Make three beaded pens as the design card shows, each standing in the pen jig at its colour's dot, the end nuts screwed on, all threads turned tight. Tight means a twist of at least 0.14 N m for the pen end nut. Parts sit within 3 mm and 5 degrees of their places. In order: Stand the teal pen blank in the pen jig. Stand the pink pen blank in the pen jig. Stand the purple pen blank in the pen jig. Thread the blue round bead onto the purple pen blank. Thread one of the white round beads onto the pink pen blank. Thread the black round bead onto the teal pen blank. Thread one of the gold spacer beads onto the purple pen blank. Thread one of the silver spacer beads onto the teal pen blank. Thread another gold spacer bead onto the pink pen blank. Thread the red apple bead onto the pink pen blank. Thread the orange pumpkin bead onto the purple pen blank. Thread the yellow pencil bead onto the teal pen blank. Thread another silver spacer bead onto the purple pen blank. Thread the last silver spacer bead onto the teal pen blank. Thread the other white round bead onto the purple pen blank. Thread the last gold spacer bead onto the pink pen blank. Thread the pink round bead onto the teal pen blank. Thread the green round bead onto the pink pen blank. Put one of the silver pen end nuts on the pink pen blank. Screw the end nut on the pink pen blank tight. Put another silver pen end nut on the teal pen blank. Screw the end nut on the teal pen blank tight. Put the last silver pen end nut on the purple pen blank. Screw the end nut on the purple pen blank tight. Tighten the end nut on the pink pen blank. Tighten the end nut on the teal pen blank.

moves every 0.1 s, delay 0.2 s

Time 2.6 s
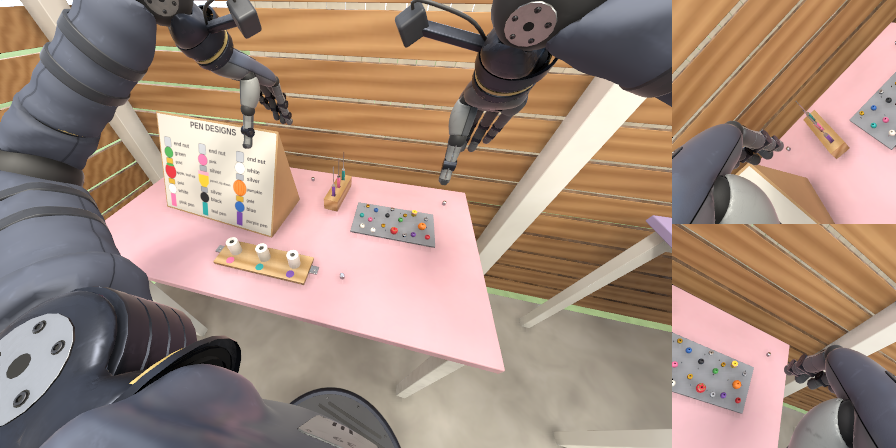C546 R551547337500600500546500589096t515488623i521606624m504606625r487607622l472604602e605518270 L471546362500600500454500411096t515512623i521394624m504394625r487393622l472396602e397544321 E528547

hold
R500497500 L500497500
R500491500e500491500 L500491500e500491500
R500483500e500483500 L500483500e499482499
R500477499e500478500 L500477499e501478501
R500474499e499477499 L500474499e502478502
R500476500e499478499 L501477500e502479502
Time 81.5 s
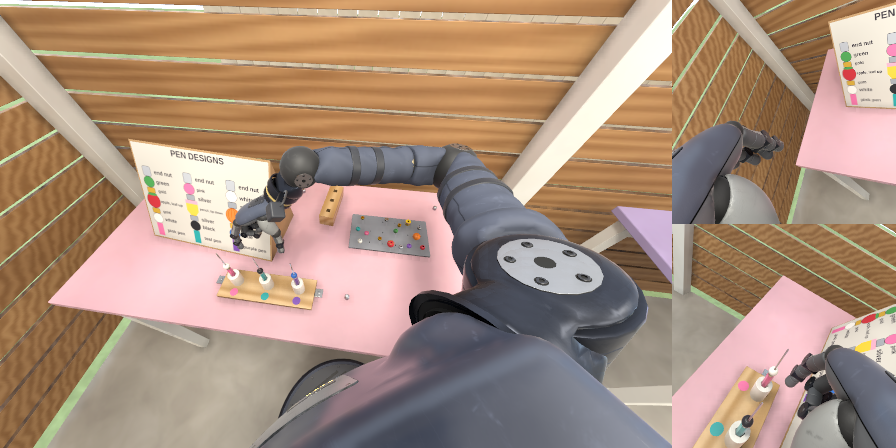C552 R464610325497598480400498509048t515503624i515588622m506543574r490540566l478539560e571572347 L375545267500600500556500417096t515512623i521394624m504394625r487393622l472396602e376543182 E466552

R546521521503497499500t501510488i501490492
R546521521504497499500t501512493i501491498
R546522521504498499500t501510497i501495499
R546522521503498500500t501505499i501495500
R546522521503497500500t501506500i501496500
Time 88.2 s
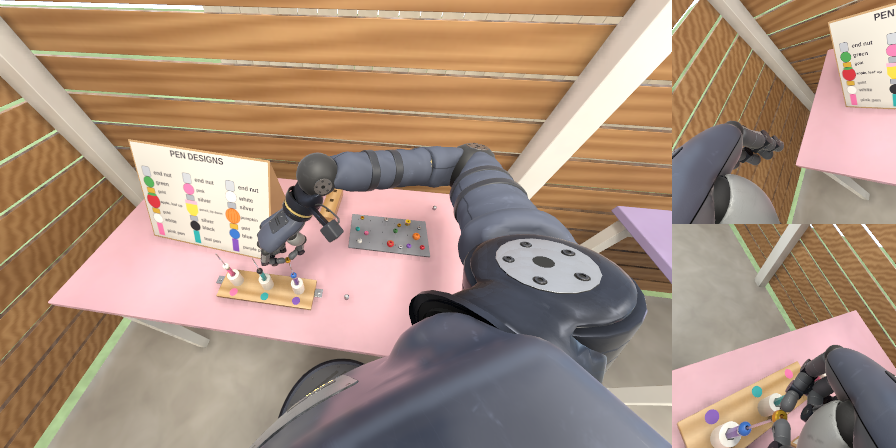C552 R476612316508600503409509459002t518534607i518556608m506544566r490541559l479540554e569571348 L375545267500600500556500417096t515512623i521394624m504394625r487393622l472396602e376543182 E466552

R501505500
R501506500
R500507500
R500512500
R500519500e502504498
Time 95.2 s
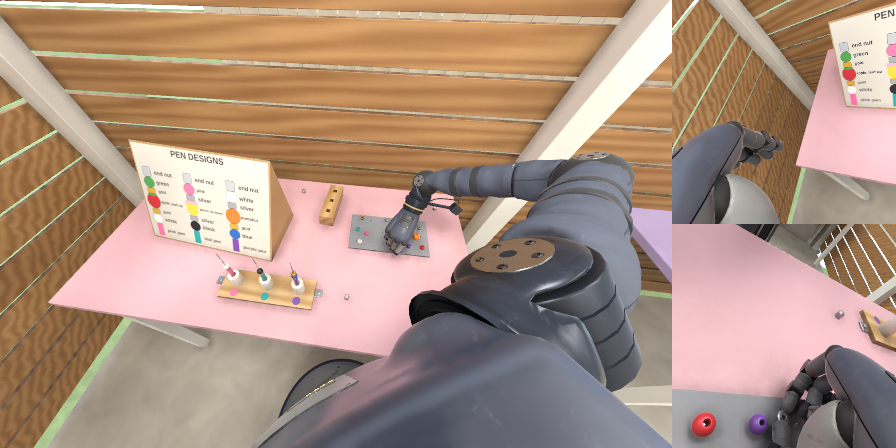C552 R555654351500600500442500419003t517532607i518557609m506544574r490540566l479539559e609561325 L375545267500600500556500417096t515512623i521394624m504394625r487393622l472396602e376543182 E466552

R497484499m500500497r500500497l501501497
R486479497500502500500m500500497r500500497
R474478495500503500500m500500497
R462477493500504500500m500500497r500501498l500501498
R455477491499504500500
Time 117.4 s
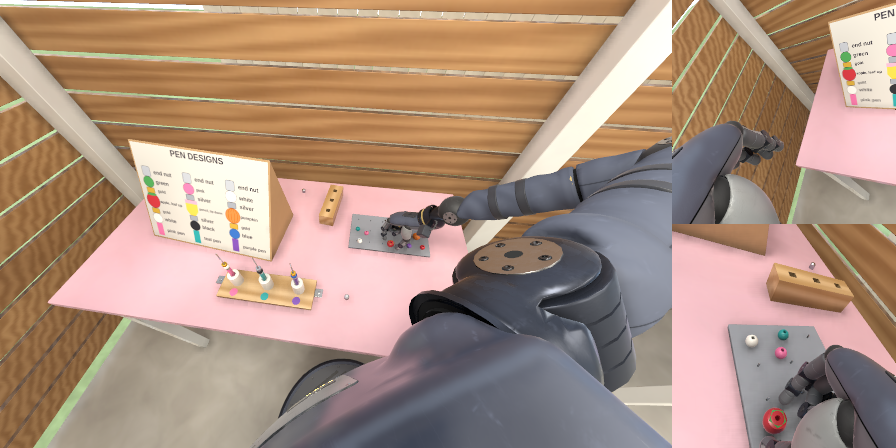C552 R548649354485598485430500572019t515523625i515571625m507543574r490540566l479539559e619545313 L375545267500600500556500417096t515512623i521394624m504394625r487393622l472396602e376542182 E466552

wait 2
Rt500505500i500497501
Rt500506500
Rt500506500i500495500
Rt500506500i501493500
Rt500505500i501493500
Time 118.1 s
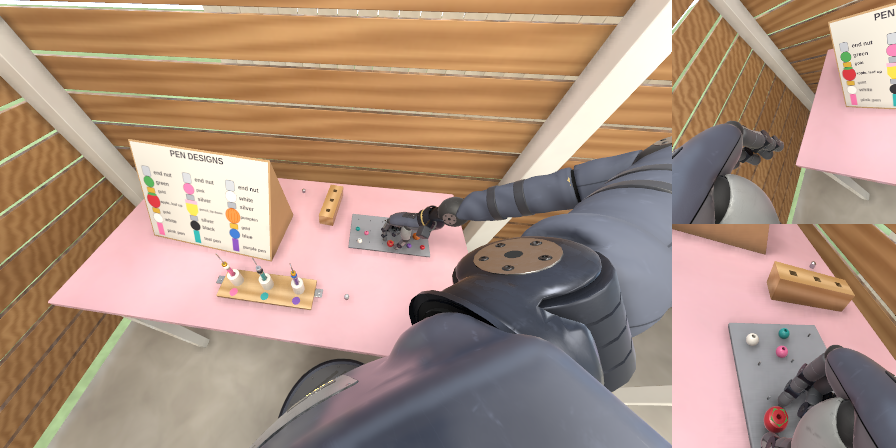C552 R548649354485598486430500572014t515527625i515569626m507543574r490540566l479539559e618545313 L375545267500600500556500417096t515512623i521394624m504394625r487393622l472396602e376542182 E466552

Rt500505500i501494500
Rt500503499i500496499
Rt501508497i501492497m500500497r500500497l500501498
R500499500l501500497
R499492500t501510498i501491498m500500497r500500497
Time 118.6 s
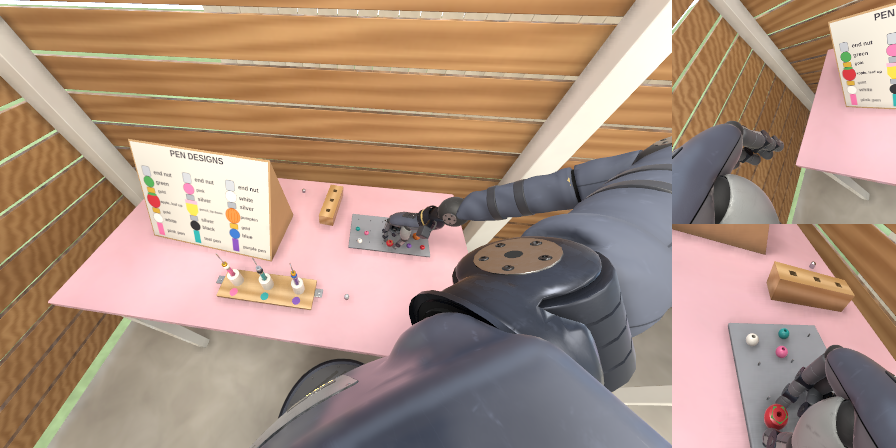C552 R548649354485598486430500572008t515530625i515564626m507543574r490540566l479539559e618545313 L375545267500600500556500417096t515512623i521394624m504394625r487393622l472396602e376542182 E466552

R497484499m500500497r500500497l500500498
R486481496500498500500m500500497r500500497l500500498
R472482493500495500500
R460483491500493500500m500500497r500500497l501501498
R453484489500492500500
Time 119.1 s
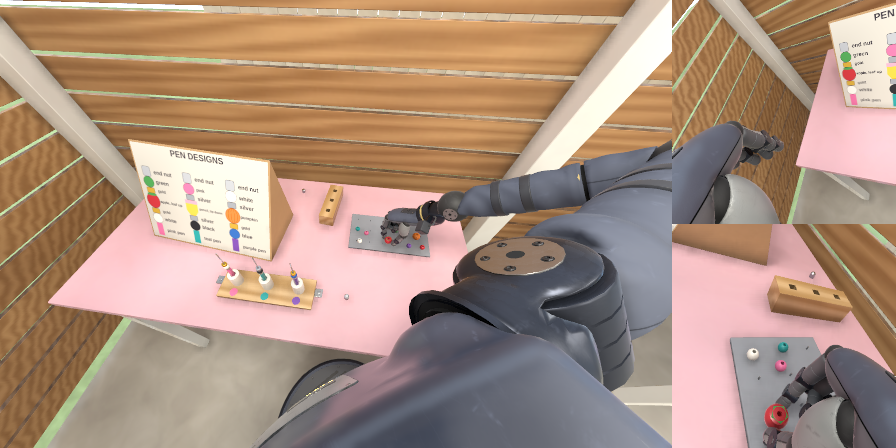C552 R544643353485598485429500570007t515531625i515564626m507543569r490540561l479539555e619543311 L375544267500600500556500417096t515512623i521394624m504394625r487393622l472396602e376543183 E466552

R450484488500491500500m500500497r500501498l500501498
R450484488500491500500
R451484488500491500500
R451484487500491500500m500501498r500501499l500501499
R450484488500491501500
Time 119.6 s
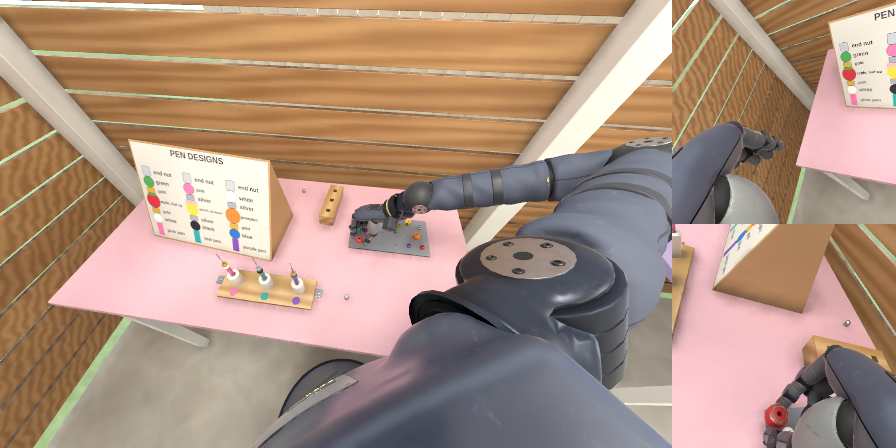C552 R517633346488598483418500557007t515531625i515564626m507544566r490541559l479540553e613554322 L375544267500600500556500417096t515512623i521394624m504394625r487393622l472396602e376542182 E466552

R450484488500492501500e471519528
R451484488500492500500e465517529
R451483488500491500500e460515529
R451484488500491500500
R451484488500492500500
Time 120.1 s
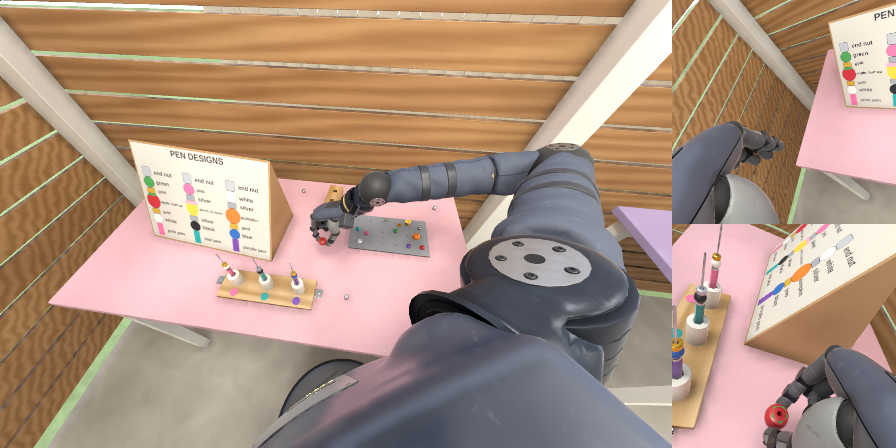C552 R490625340491598481410500543008t515531625i515564626m507545564r490541558l478541552e596564337 L375545267500600500556500417096t515512623i521394624m504394625r487393622l472396602e376543182 E466552

R450484488500492500500
R450484488500492501500
R451484488500491501500
R451484488500491500500
R451483488501492500500
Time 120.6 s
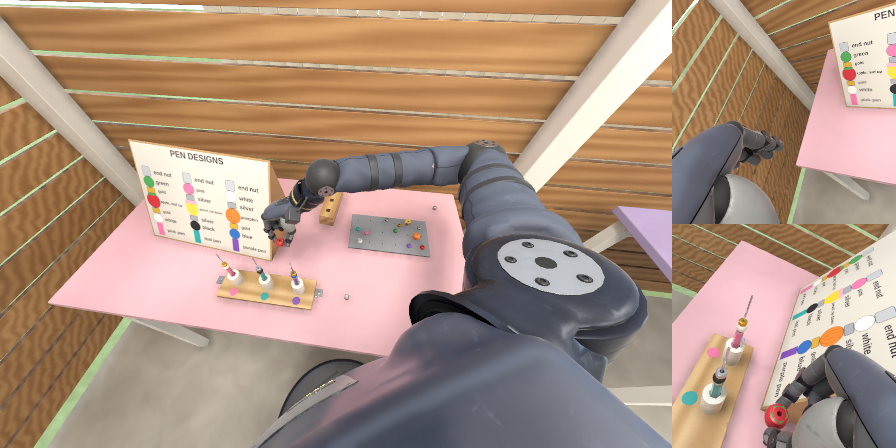C552 R466617334493598480405500530008t515531625i515564626m507545564r490541558l478541552e575569346 L375545267500600500556500417096t515512623i521394624m504394625r487393622l472396602e376543182 E466552

R451483488501492501500e447496507
R453485489500492501500e450493504
R458486490500493500500
R469490492500495500500
R480493495500496501500
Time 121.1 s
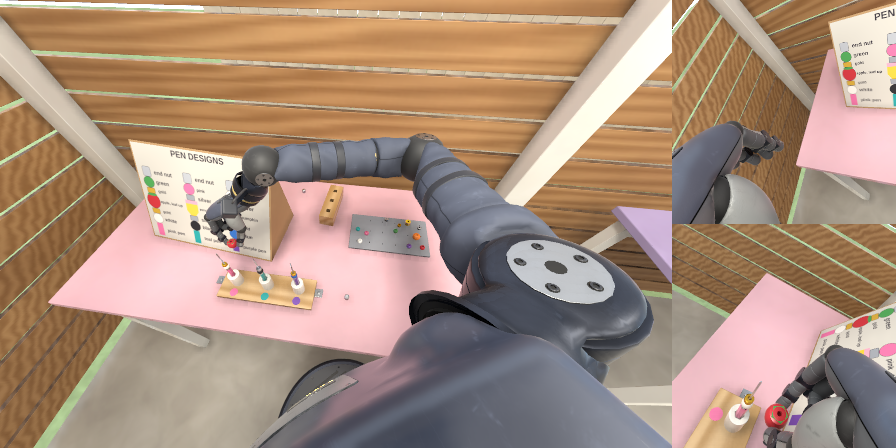C552 R440609328497598479401500515008t515531625i515564626m507545564r490541558l478541552e547568351 L375545267500600500556500417096t515512623i521394624m504394625r487393622l472396602e376543182 E466552

R490496498
hold
hold
hold
R501502495
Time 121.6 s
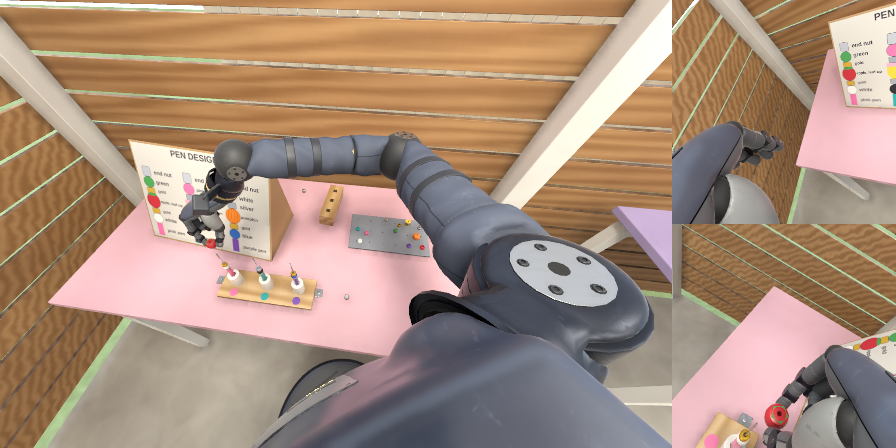C552 R433606326497598479401500510008t515531625i515564626m507545564r490541558l478541552e536567351 L375545267500600500556500417096t515512623i521394624m504394625r487393622l472396602e376543182 E466552

R502504492
R502505492
R502505496
R501505498500500499500
R501506499
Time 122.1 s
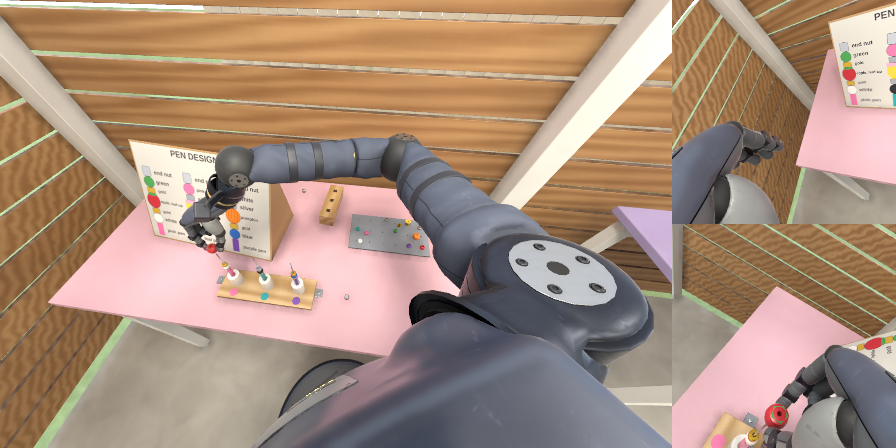C552 R433608323497598479401499510008t515531625i515564626m507545564r490541558l478541552e537568351 L375545267500600500556500417096t515512623i521394624m504394625r487393622l472396602e376543182 E466552

R500506500
R500507500
R500511500
R500516500
R500519500
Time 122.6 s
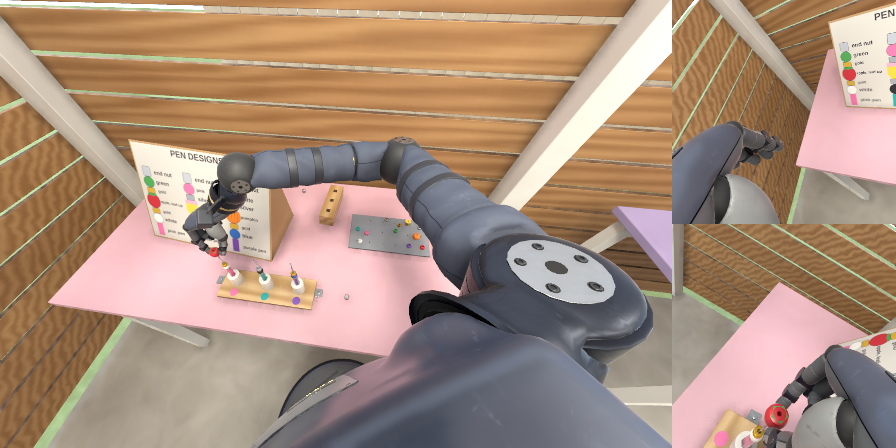C552 R433612323498598479401500510008t515531625i515564626m507545564r490541558l478541552e536570350 L375545267500600500556500417096t515512623i521394624m504394625r487393622l472396602e376543182 E466552

R500520500
R501517500
R500512500
R500506500
hold
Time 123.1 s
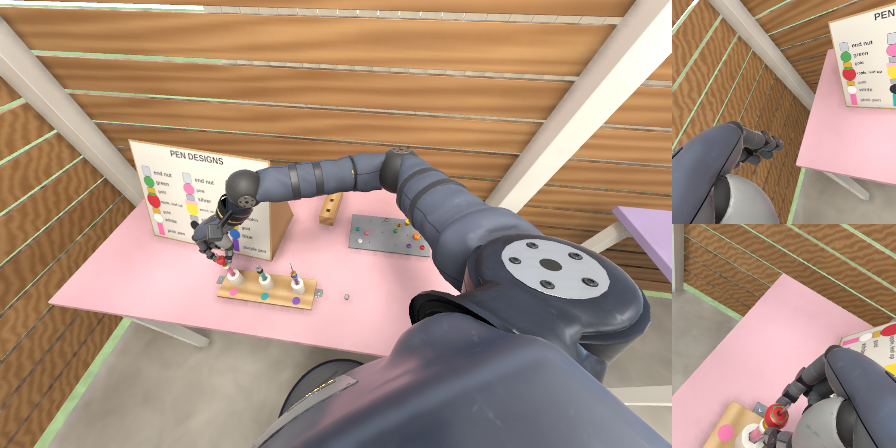C552 R433621323498598479401500510008t515531625i515564626m507545564r490541558l478541552e537575349 L375545267500600500556500417096t515512623i521394624m504394625r487393622l472396602e376543182 E466552

hold
Rt501507498i501493498r500501499
Rt500502499i500498499r500501500
Rt500499500i500501500r500499500
Rt500498500i500502500r500499500
Rt500497500i500503500
Rt500496500i500504500
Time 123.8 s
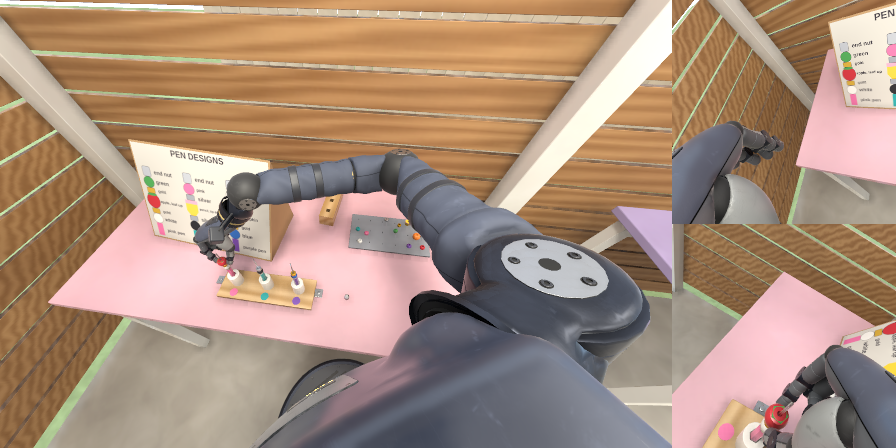C552 R433622323498598479401500510010t515530625i515565626m507545564r490541558l478541552e537575349 L375545267500600500556500417096t515512623i521394624m504394625r487393622l472396602e376543182 E466552

Rt500492500i500507500m500501503r500500503l500500502
Rt500494500i500505500m500500506r500499504l500500503
Ri500502499l501498505
Rm499500505l500499503
Rm499499505r500500502
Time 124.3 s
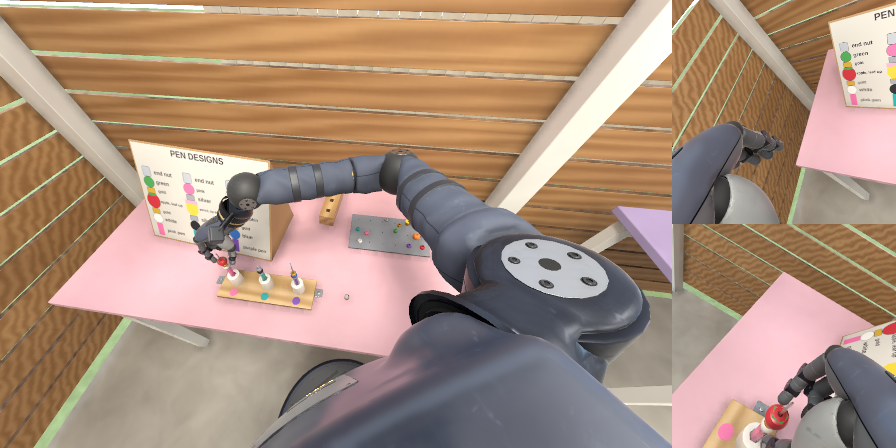C552 R433622323498598479401500510020t515523625i515572626m507545567r491541560l478541554e537575349 L375545267500600500556500417096t515512623i521394624m504394625r487393622l472396602e376543182 E466552

Rl500500502
R501499501r500500502
R502497508r500500502
R504494517l500500501
R515494521500502500500r500500502e519493504
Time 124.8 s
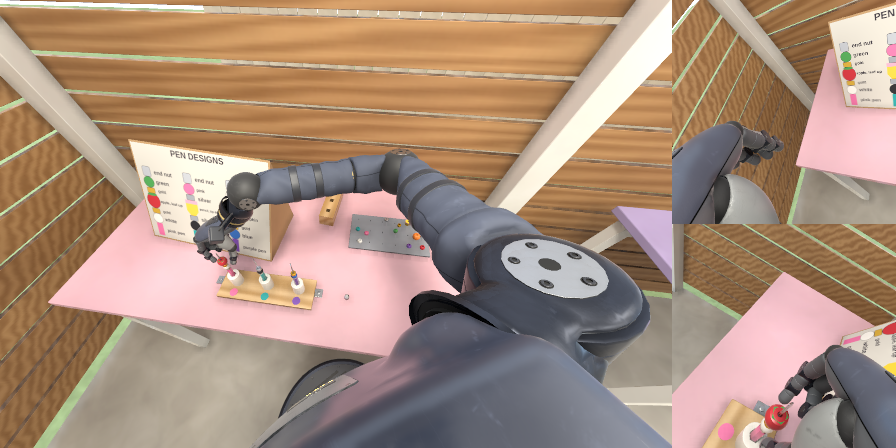C552 R434621323498598479401500510021t515522625i515572625m506543574r491540563l478540558e537575349 L375545267500600500556500417096t515512623i521394624m504394625r487393622l472396602e376543182 E466552

R529497521500505500500l500499501e532494504
R543501518500507500500e546496502
R552504514499508500500e554498498
R555506512500509500500e557496494
R554506512500509500500e557492491
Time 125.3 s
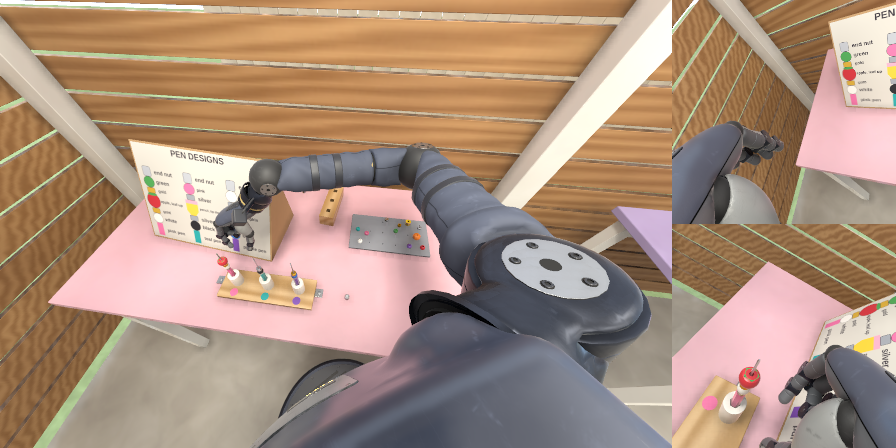C552 R445620333497598480401500516021t515522625i515572625m506543574r491540566l478539559e550573350 L375545267500600500556500417096t515512623i521394624m504394625r487393622l472396602e376543182 E466552

R554506512500508500500e555493486
R554506512499508500500e554491482
R554506512499509500500e552486479
R554507512500509499500
R554507512500509499500
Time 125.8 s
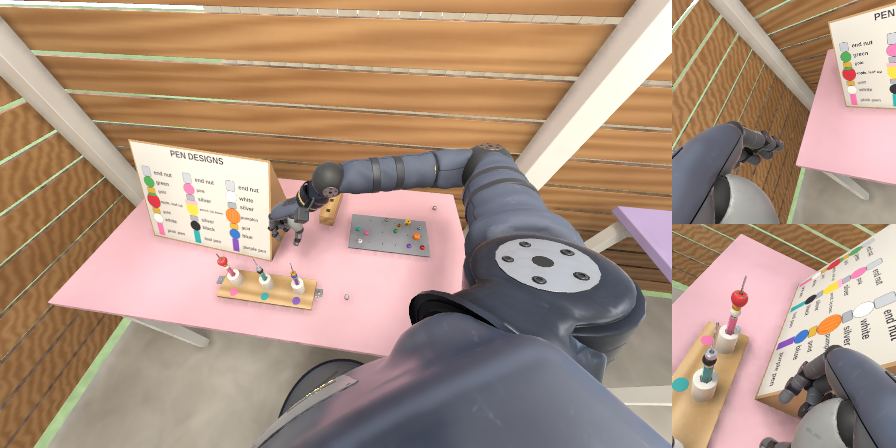C552 R477623340492598480406499534021t515522625i515572625m506543574r491540566l478539559e586567342 L375545267500600500556500417096t515512623i521394624m504394625r487393622l472396602e376543182 E466552

R554507511500509500500
R553508512500509500500
R553509512500508500500
R554509512499508499500
R554510512499509499500
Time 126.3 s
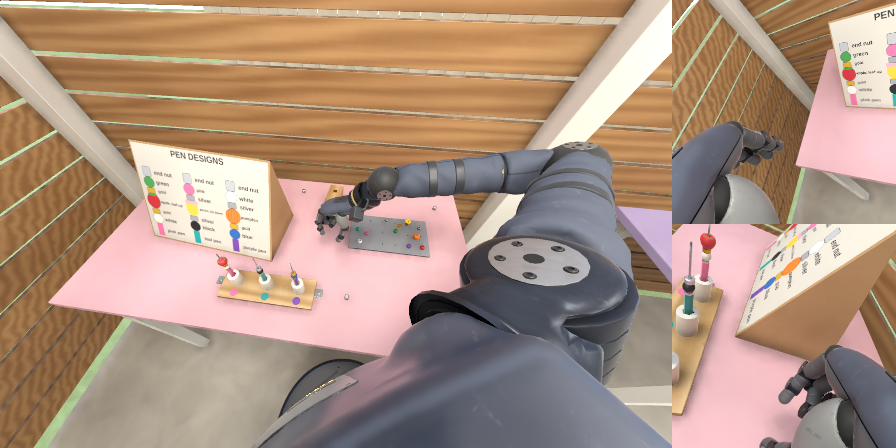C552 R503627346490598482412499548021t515522625i515572625m506543574r491540566l478539559e605559329 L375545267500600500556500417096t515512623i521394624m504394625r487393622l472396602e376543182 E466552

R553511512500509500500
R553511512500509500500
R553511512500509500500e514482475
R553511512500509500500
R553511512500509500500
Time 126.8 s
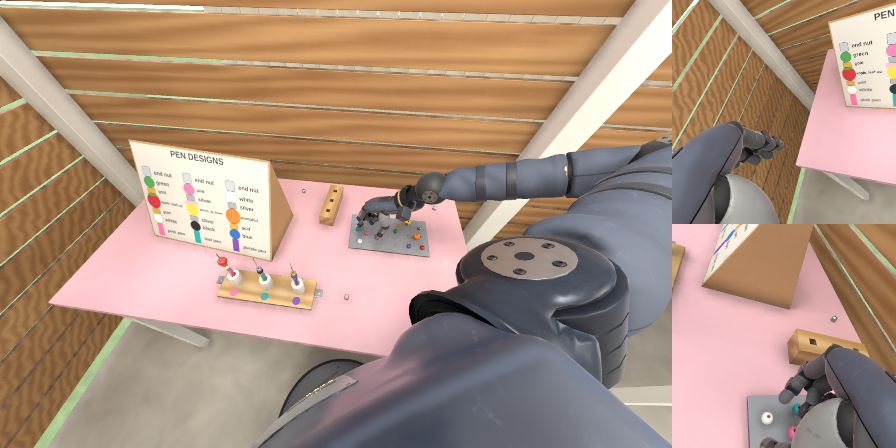C552 R534633353487598484422500563021t515522625i515572625m506543574r491540566l478539559e620544311 L375545267500600500556500417096t515512623i521394624m504394625r487393622l472396602e376543182 E466552

R553511512500508499500
R551510512500508499500
R547510511500508500500
R535508508500506500500
R523505505500503500500
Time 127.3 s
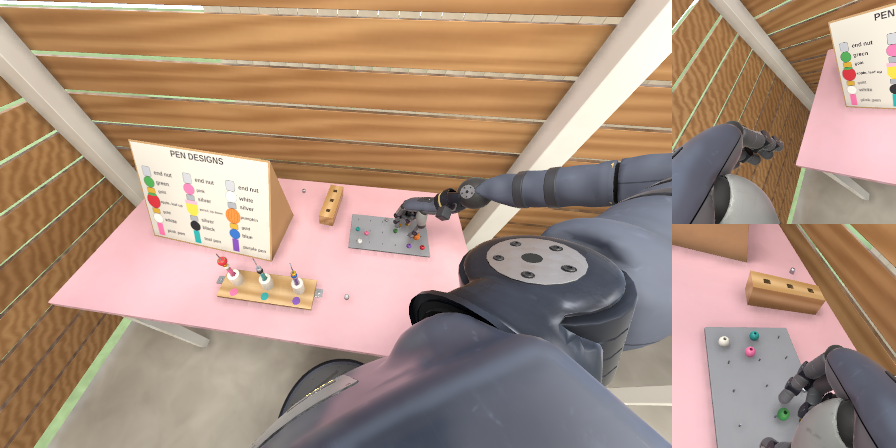C552 R562639359485598486433500574021t515522625i515572625m506543574r491540566l478539559e624542300 L375545267500600500556500417096t515512623i521394624m504394625r487393622l472396602e376543182 E466552

R512502502
hold
hold
hold
R499510500
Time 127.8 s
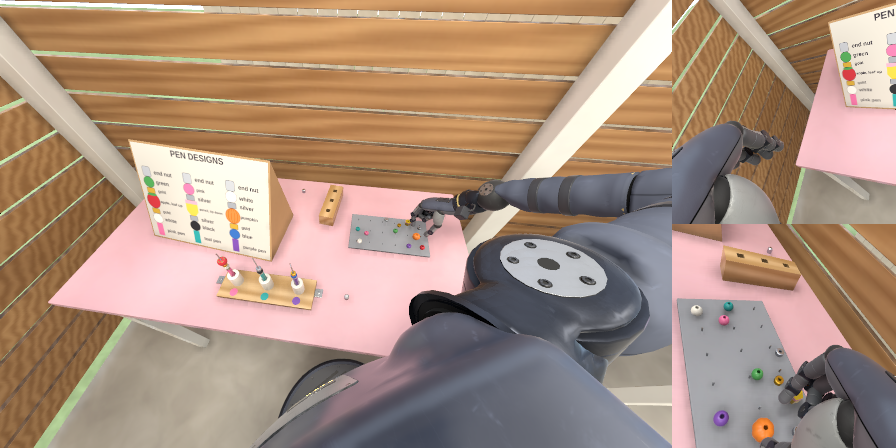C552 R571640361484598487437500577021t515522625i515572625m506543574r491540566l478539559e626543297 L375545267500600500556500417096t515512623i521394624m504394625r487393622l472396602e376543182 E466552

R499518500
R499519500
R500515500
R500511499
R500507500
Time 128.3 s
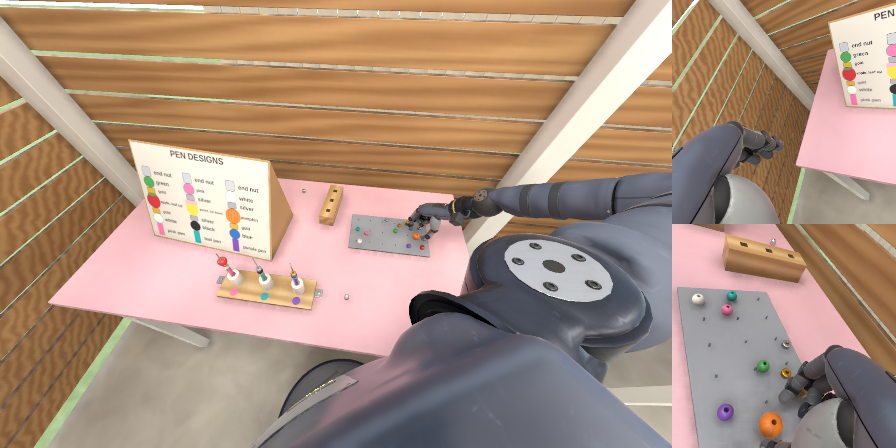C552 R570648361484598486436500577021t515522625i515572625m506543574r491540566l478539559e625547300 L375545267500600500556500417096t515512623i521394624m504394625r487393622l472396602e376543182 E466552

hold
R500501500
hold
R500500499500501500500
Rt500501499
hold
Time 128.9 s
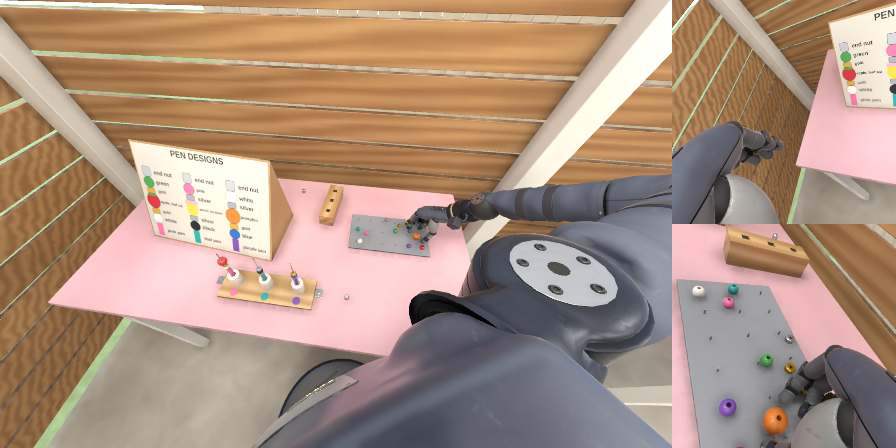C552 R570649361484598487436500577021t515522625i515572625m506543574r491540566l478539559e624548301 L375545267500600500556500417096t515512623i521394624m504394625r487393622l472396602e376543182 E466552

Rt500505499i500497500
Rt500504500i500496500
hold
Rt500503500i500496500
Rt500503500i500496500
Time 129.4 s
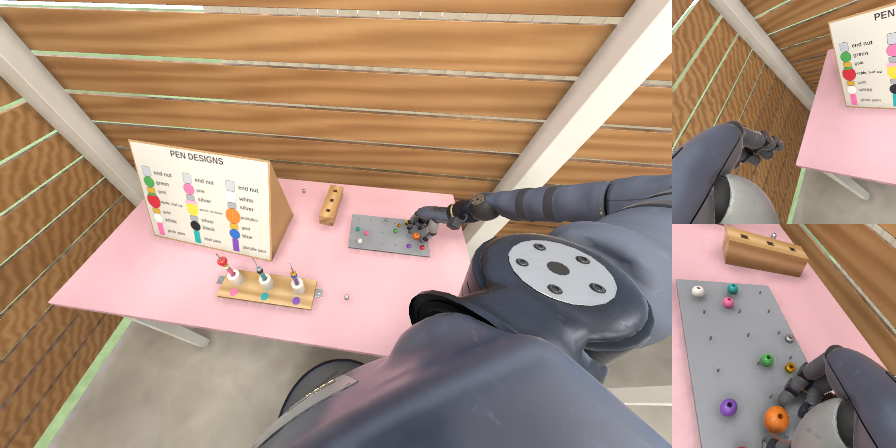C552 R570649361484598487437500578015t515526624i515568625m506543574r491540566l478539559e624548301 L375545267500600500556500417096t515512623i521394624m504394625r487393622l472396602e376543182 E466552

Rt500503500i500496500
Rt500503500i500496500
Ri500497499
R500499500t500503499i500496499m500500497r499500498l501501498
R500492500t500506499i500494499r500500497
R497484499500499500500m500500497l501500497
R487481496500495500500m500500497r500500497l500500498
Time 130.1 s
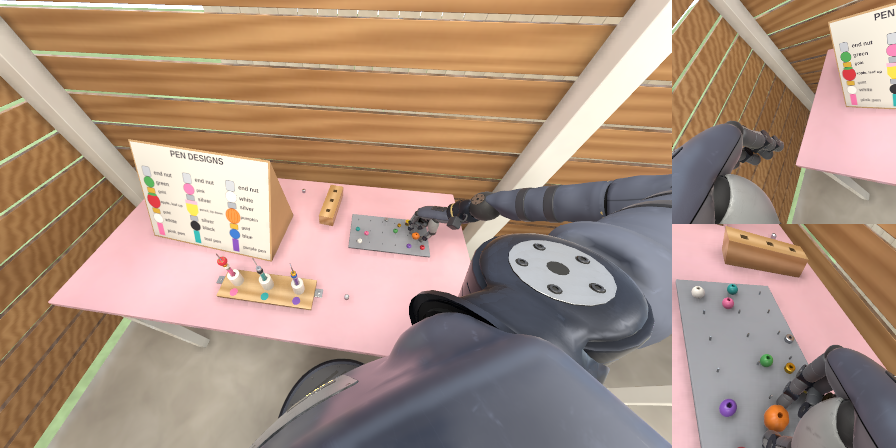C552 R570648361484598487437500578011t515528624i515565625m506544572r490540564l479540558e625547301 L375545267500600500556500417096t515512623i521394624m504394625r487393622l472396602e376543182 E466552

R474481492500491500500m500500497r500500497l500500498
R462481488500488500500m500500497l500500498
R455481486500486500500m500500497r500501498l500501498
R452481486500485500500
R452481486500485500500
